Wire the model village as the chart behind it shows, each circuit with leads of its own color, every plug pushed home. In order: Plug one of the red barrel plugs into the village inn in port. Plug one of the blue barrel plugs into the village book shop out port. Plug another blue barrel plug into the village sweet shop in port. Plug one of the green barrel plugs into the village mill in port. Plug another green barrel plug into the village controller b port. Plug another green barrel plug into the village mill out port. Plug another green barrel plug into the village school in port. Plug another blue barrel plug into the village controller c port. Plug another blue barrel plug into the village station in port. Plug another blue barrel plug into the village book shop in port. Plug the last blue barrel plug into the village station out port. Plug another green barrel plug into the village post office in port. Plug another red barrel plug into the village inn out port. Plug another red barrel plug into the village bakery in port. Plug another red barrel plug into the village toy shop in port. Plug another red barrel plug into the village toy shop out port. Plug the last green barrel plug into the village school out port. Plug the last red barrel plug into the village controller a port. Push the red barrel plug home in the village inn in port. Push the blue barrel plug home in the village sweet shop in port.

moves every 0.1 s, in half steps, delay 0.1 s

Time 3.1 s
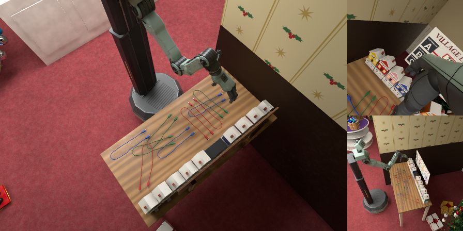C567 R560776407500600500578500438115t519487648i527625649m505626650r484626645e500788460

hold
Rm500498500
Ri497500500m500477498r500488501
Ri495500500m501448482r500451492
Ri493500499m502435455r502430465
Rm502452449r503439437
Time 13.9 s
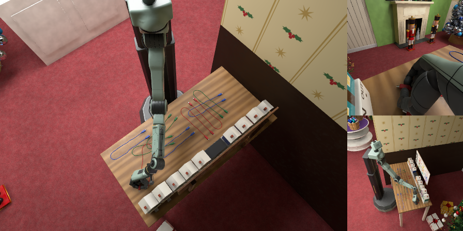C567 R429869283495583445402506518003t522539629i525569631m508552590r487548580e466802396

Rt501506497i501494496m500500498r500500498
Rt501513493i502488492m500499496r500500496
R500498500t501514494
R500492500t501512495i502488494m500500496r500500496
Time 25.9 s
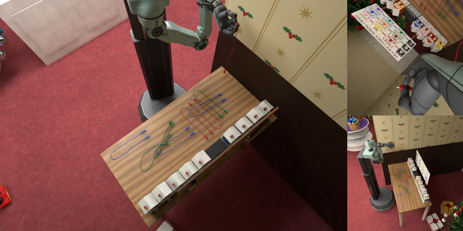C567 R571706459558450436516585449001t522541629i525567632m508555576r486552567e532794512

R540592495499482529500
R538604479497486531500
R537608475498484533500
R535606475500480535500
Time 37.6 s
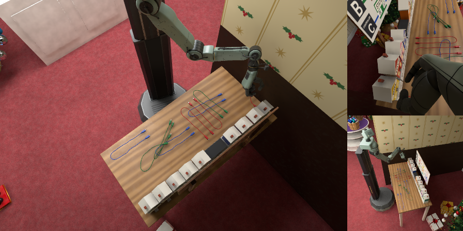C567 R621811422564571472426549454011t522536628i523577631m508553589r487549580e522767472

R491502498498492500500
R479508497499482502500
R464516494497468505500
R449522494496452507500
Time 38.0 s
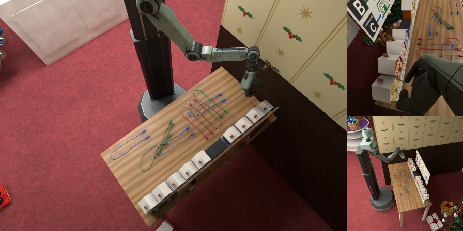C567 R619812422565572476429548449011t522536628i523577631m508553589r487549580e519769472

R439526494496442507500
R437526492493440506500
R438528492491440506500
R441528493491440504500
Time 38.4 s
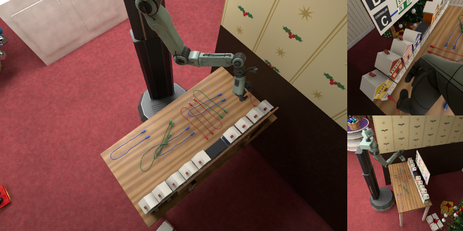C567 R607817421566575501453542423011t522535628i523577631m508553589r487549580e500779472

R443528493493442504500
R443528493493444504500
R447526494490446502500
R450524495490448500500
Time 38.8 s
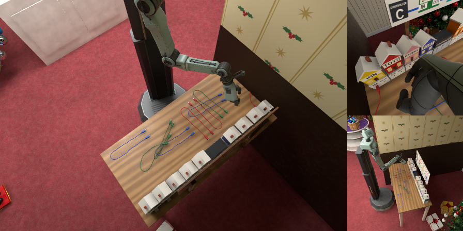C567 R593824421557578525491536407011t522535628i523577631m508553589r487549580e483784473

R452524497492450500500
R452524497492450500500
R454522495492450500500
R454522495493452497500
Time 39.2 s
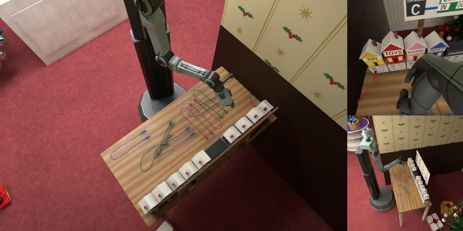C567 R582829421544580539528530409011t522535628i523577631m508553589r487549580e475785475

R454524496493452497500
R454524498491452498500
R452524497493450497500
R450526497493448496500
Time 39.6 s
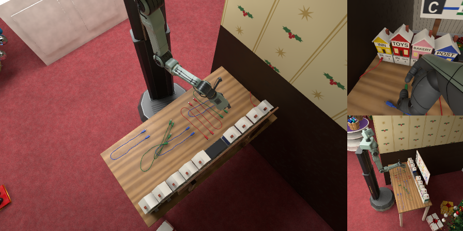C567 R571834420529582548560524423011t522535628i523577631m508553589r487549580e472785475

R450524497493446496500
R448526498495444495500
R446528498494442493500
R444530497494438493500
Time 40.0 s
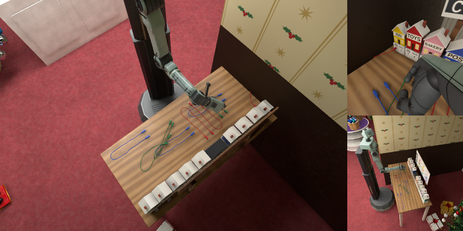C567 R559840420512584553587517453011t522535628i523577631m508553589r487549580e473785470

R440530500496436493500
R440528500498436492500
R440530498498436492500
R440530498498436492500
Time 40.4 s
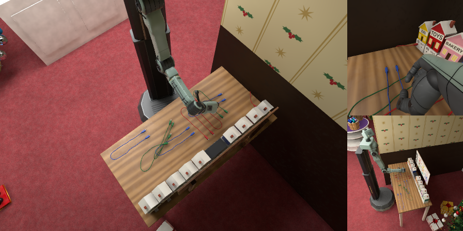C567 R543848420491586550600509504011t522535628i523577631m508553589r487549580e478782458

R440528500500438492500
R445526501501442494500
R453524501501450496500
R467518500501464498500
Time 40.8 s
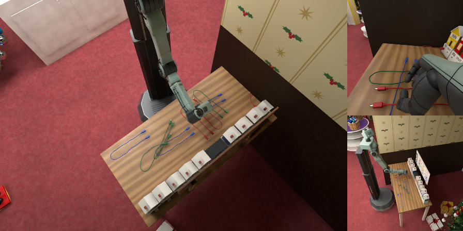C567 R531853420478587543590502543011t522535628i523577631m508553589r487549580e481779451

R482510500500478500500
R492502500500490500500
hold
hold
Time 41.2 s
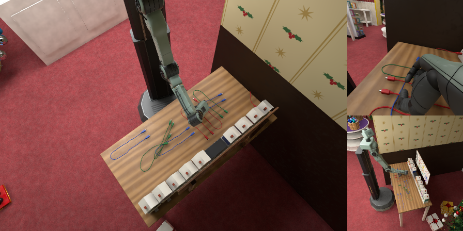C567 R526856420472588539581500559011t522535628i523577631m508553589r487549580e483778447

hold
R496506507502500500500t500499500i500501499
R487514515503500497500
R477522526505500495500
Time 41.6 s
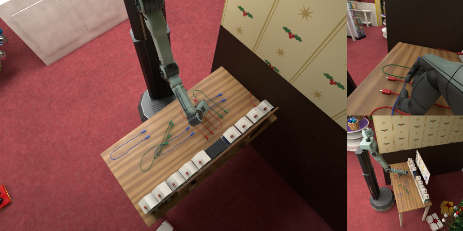C567 R526857421472587540581499559011t522535628i523578630m508553589r487549580e483778447

R471528534507500494500
R471530534508500492500
R474530529506500492500
R482528519503500497500
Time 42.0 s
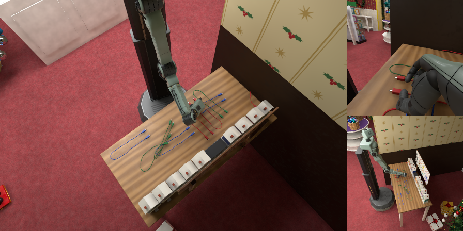C567 R519864429478586545581490558012t522535628i523578630m508553589r487549580e479780451

R491526512502498500500
R495518505
R499510502
R500506500
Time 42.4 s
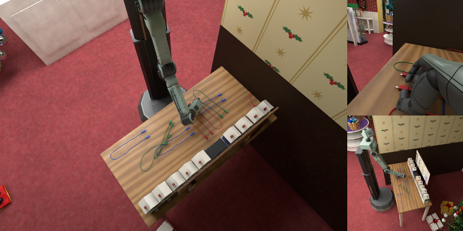C567 R518868430477586546580490559012t522535628i523578630m508553589r487549580e479779449

hold
hold
hold
Rt500502500i500498500
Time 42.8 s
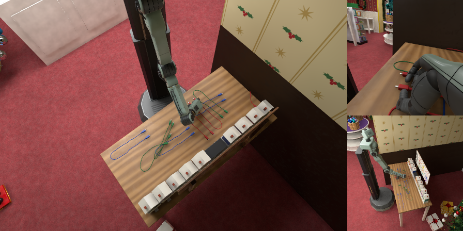C567 R518868430477586546580490559012t522535628i523578630m508553589r487549580e479779449

Rt500505500i500496500
hold
Ri500496500
Ri500496500
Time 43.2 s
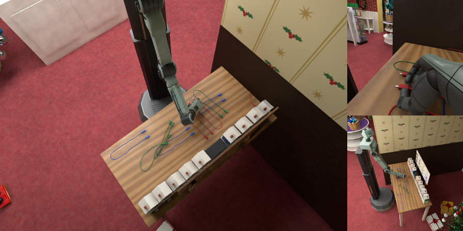C567 R518868430477586546580490559006t522539629i524574630m508553589r487549580e479779449

Rt500501500i501496500
Rt500501500i501496500
Rt500503500i501496500
Rt500504500i500496500
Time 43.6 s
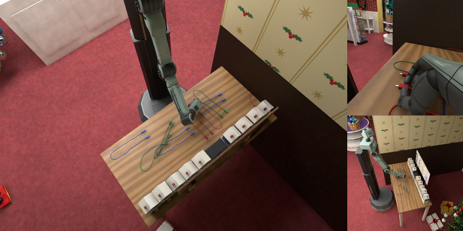C567 R518868430477586546580490559003t522540629i525570630m508553589r487549580e479779449

Rt500504498i500496498r500500499
Rt501511495i501490495m500500496r500500497
Rt502517491i503484491r500500496
R500498500t502518491i503484491m500500496
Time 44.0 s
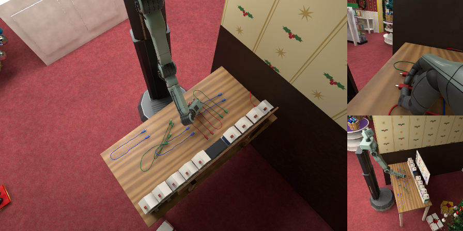C567 R518868430477586546580490559000t522542629i524569630m508553587r487549578e479779449

R500490500i503484490m500500496r500500497
R500480500t502518490i499484490m500500496r500500497
R500466500500502500500m500500496r500500497
R502452500500504498500i503483490m500500496r500501497
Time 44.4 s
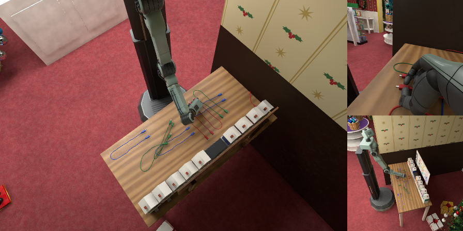C567 R518865430477586545580490559000t521542629i526568631m508553582r487549574e478780451

R507438494501512496500m500500496r500501497
R510428491501522494500
R514422489496530491500m500501497r500501497
R514420489494532491500
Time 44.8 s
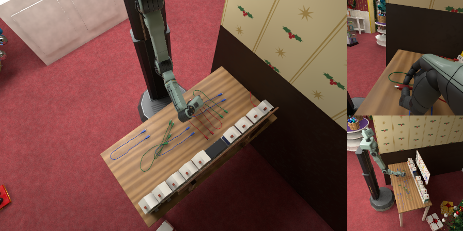C567 R520851429487588546586487549000t520542629i525569631m508553578r487550571e474783459

R512418491494530491500
R513416493490528494500r500501498
R513414493487526499500
R513410493486524501500
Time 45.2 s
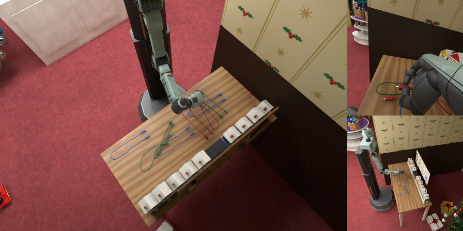C567 R523832426501592540595486529000t520542629i525569631m508554576r487551568e468785470

R513406493484524504500
R515400492481526507500
R516396490481530507500
R518394490483534506500
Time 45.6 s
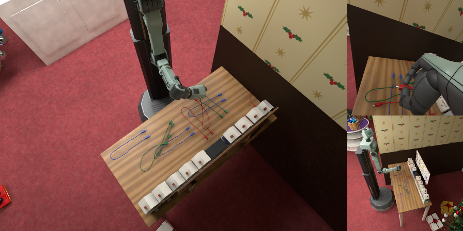C567 R526811424504596526599493512000t520542629i525569631m508554576r487551567e466786477

R519396492485536506500
R520396489486540501500
R522396487491542496500
R523398484500542490500
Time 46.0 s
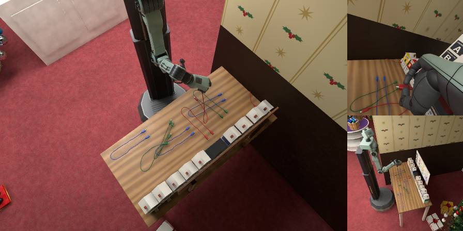C567 R531788421507599513598495483000t520542629i525569631m508554576r487551567e467786476

R526400481510540483500
R526402478521536477500
R525404476529532473500
R521402477532526472500
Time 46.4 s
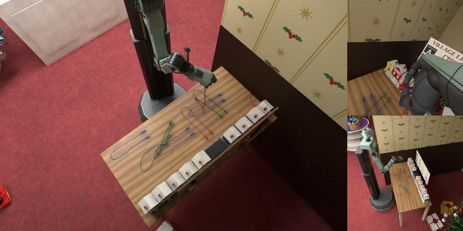C567 R538763417528594521586485451000t520542629i525569631m508554576r487551567e473784463

R518402479534524471500
R514402482535522473500
R515400484533518476500
R514400482530518479500
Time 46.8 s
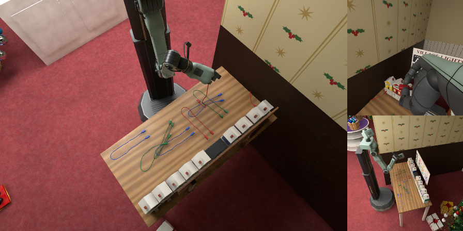C567 R542743414548580535574483435000t520543629i525569632m508554576r487551567e475780451

R514402482528518481500
R515402484528518481500
R517400486529518483500
R518400488527516483500
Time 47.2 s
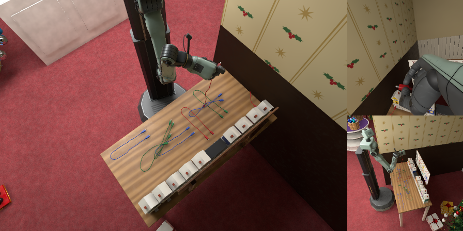C567 R546717410566562543561490421000t520543629i525569632m508554576r487551567e480770430

R517402486525518484500
R517402486524518482500
R516400488524520482500
R516402488526520479500
